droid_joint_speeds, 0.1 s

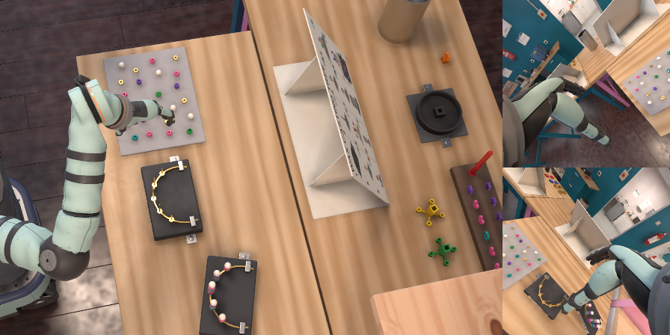R joints 120 72 -54 96 133 -128 97, 521 -214 349, 0 1 -100, 100 0 0, 81, tips 13 -10 103, 18 89 104, 3 90 105. L joints 109 75 -45 104 131 -128 98, 513 220 316, 0 1 -100, -100 0 0, 81, tips 13 10 103, 18 -89 104, 3 -90 105. Torso joints 161. Base. Camera 343 -902 1874, 21 32 -92, 93 -34 9

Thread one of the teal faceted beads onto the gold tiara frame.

[0.00, 0.00, 0.00, 0.00, 0.00, 0.00, 0.00, 0.00, 0.000, 0.000, 0.000, 0.000, 0.000, 0.000, 0.000, 0.000, 0.000, 0.00, 0.00, 0.00, 0.00, 0.00, 0.00, 0.00, 0.00, 0.000, 0.000, 0.000, 0.000, 0.000, 0.000, 0.000, 0.000, 0.000, 0.000, 0.000, 0.184, 0.00]
